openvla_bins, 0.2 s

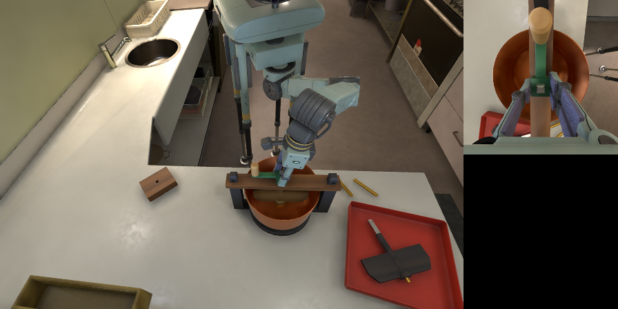R 145 60 685, -9 62 78, 10 -77 63, 30. Base. Camera 1672, -12 -63 -77

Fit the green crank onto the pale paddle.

128 128 128 129 128 128 102 128 128 128
